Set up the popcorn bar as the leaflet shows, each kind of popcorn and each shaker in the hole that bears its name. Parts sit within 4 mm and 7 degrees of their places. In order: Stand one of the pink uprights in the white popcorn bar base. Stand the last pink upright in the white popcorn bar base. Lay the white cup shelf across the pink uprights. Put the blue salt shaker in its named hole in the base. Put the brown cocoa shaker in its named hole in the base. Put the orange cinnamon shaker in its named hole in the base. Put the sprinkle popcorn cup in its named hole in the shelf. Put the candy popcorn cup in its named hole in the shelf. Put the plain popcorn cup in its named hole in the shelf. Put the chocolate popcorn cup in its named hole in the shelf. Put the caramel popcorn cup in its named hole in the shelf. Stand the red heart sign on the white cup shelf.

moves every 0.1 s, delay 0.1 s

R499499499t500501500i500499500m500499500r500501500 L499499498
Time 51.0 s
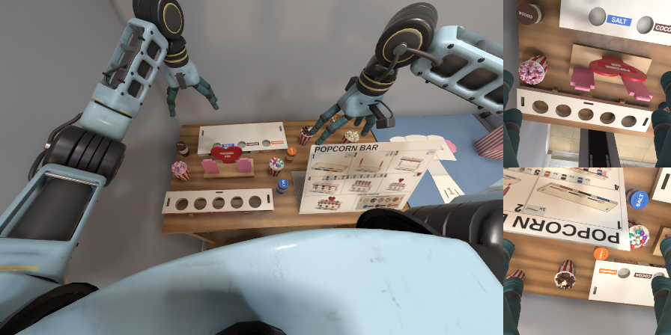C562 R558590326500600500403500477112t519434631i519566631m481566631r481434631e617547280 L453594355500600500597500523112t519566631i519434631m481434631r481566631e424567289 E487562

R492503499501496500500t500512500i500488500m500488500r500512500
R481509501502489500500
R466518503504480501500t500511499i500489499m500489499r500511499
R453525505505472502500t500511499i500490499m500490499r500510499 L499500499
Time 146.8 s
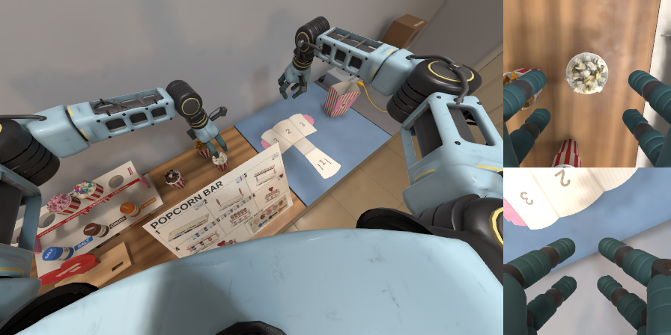C562 R535612395495597525401498488017t519483631i519517631m481517631r481483631e579553316 L465628341514599510561500420064t519540631i519460631m481460631r481540631e404556282 E487562

hold
hold
hold
hold
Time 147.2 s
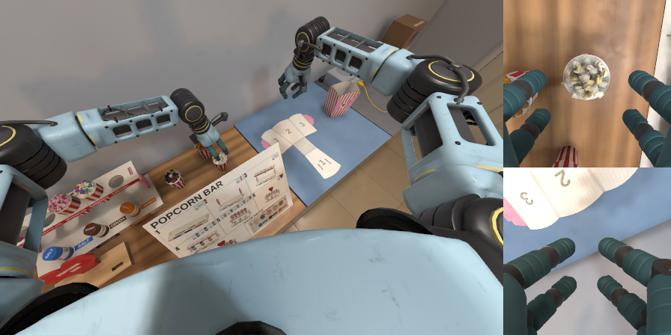C562 R535612395495597525401498488017t519483631i519517631m481517631r481483631e579554316 L465632341514599510561500420064t519540631i519460631m481460631r481540631e404558283 E487562

hold
L500513499
L500526499e507511502
L500541499500501500500e511518503
L500547499e512521502
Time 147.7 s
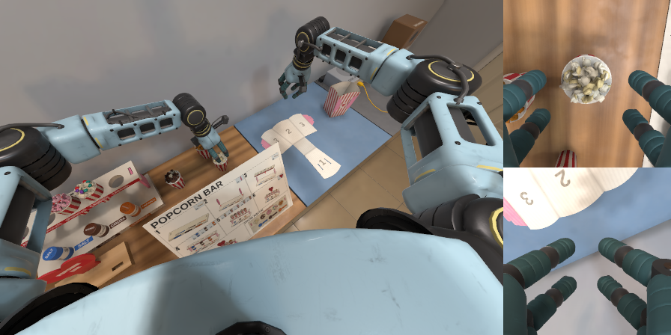C562 R535612395495597525401498488017t519483631i519517631m481517631r481483631e579554316 L465637341514599510561500420064t519540631i519460631m481460631r481540631e405560283 E487562

L500546498
L500539498501500500500
L499526498
hold
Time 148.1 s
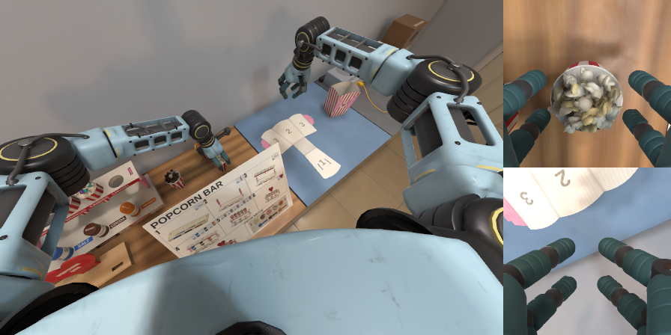C562 R535612395495597525401498488017t519483631i519517631m481517631r481483631e579554316 L465652341514599510560500420064t519540631i519460631m481460631r481540631e409568283 E487562

hold
L500501499
hold
hold
Lt500495500i500505500m500505500r500495500
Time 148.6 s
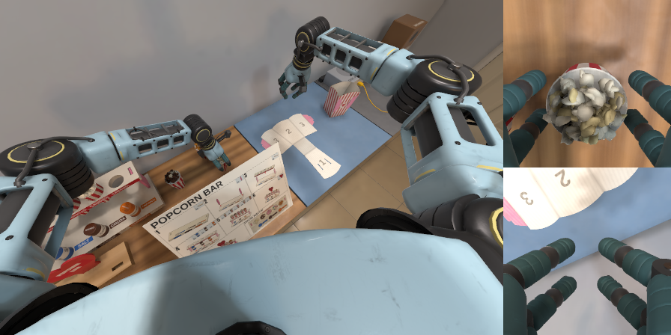C562 R535612395495597525401498488017t519483631i519517631m481517631r481483631e579554316 L465654341514599510560500420064t519540631i519460631m481460631r481540631e410568283 E487562

hold
Lt500495500i500505500m500505500r500495500
Lt500495500i500505500m500505500r500495500
Lt500495500i500505500m500505500r500495500
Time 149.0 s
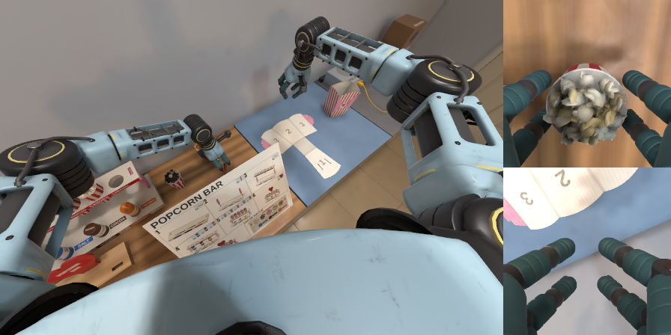C562 R535612395495597525401498488017t519483631i519517631m481517631r481483631e579554316 L465653341514599510560500420054t519535631i519465631m481464631r481535631e410568283 E487562

Lt500495500i500505500m500505500r500495500
Lt500495500i500505500m500505500r500495500
Lt500498500i500505500m500505500r500495500
Li500502500m500502500r500498500
Lt500495499i500507499m500507499r500493499
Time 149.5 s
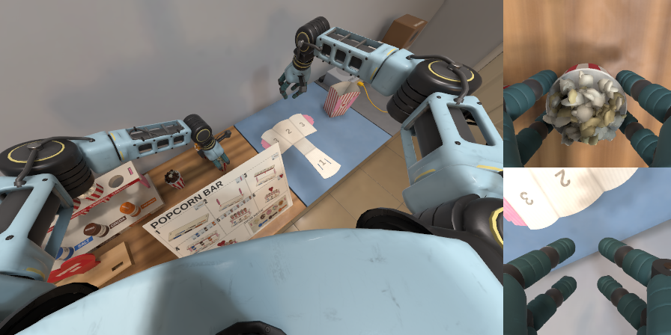C562 R535612395495597525401498488017t519483631i519517631m481517631r481483631e579554316 L465653341514599510560500420045t519530631i519469632m481469631r481530631e410568283 E487562

Lt500492498i500512497m500512497r500488497
Lt500491498i500514497m500514497r500486497
L500498498m500514497
L499489498i500513497
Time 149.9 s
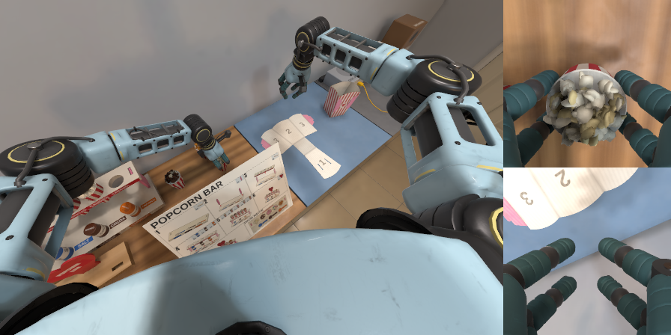C562 R535612395495597525401498488017t519483631i519517631m481517631r481483631e579554316 L465653341514599510560500420042t519529631i519471631m481470631r481529631e410568283 E487562

L498478496
L491466490500499500500
L483459480500498500500
L469461466500497500500e458475477
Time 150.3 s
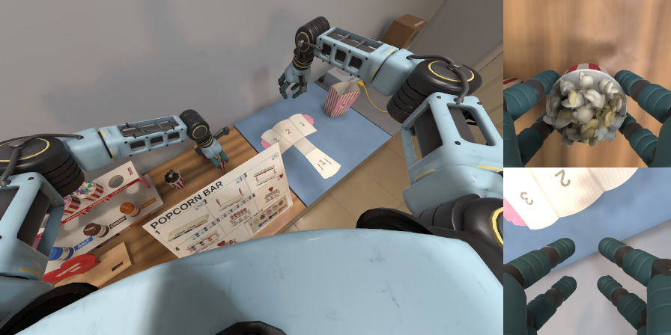C562 R535612395495597525401498488017t519483631i519517631m481517631r481483631e579554316 L464646339514598511561500420042t519529631i519471631m481470631r481529631e407566282 E487562

L457467454500497500500e449477464
L448476445499497500500e445478453
L444481440499497500500
L442485439499496500500
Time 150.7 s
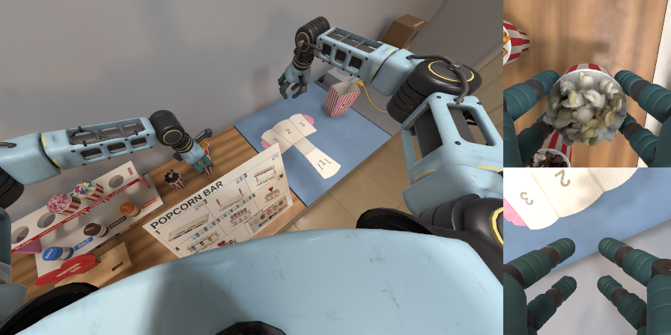C562 R535612395495597525401498488017t519483631i519517631m481517631r481483631e579553316 L451636326513598512563501422042t519529631i519471631m481470631r481529631e392558272 E487562

L441486440499496500500
L439486442498496500500
L437487443498496500500
L435487445
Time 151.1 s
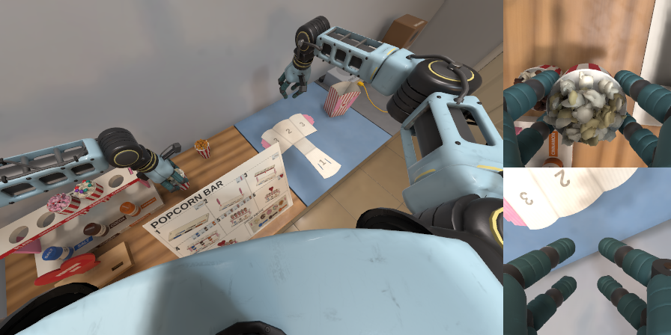C562 R535612395495597525401498488017t519483631i519517631m481517631r481483631e579553316 L432631308513598512567500425042t519529631i519471631m481470631r481529631e377554250 E487562

L434487448499497501500
L432486451499496501500
L430486454499496501500
L427486458499496501500
